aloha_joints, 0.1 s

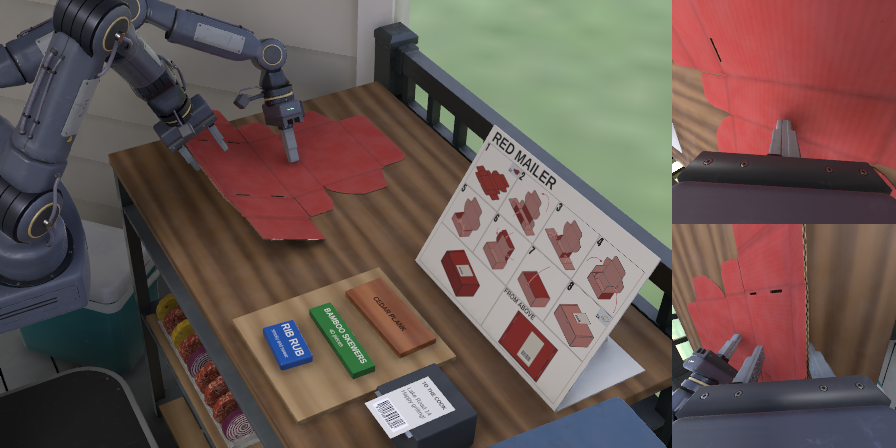R joints -28 34 3 116 -66 33 -6, 451 -35 969, 43 2 -90, -90 0 -43, 57. L joints -4 75 9 44 -2 60 7, 656 6 875, 1 -46 -89, 0 89 -46, 0. Torso joints 550. Base. Camera -71 -1542 2043, 37 69 -62, 88 -47 1
[-0.075, 1.301, 0.157, 0.774, -0.034, 1.043, 0.128, 0.00, -0.489, 0.594, 0.060, 2.028, -1.148, 0.582, -0.113, 0.52, 0.550, 0.000, 0.000, 0.000]

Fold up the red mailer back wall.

[-0.073, 1.334, 0.147, 0.767, -0.044, 1.034, 0.127, 0.00, -0.406, 0.521, 0.129, 1.963, -1.026, 0.595, -0.291, 0.47, 0.548, 0.000, 0.000, 0.000]
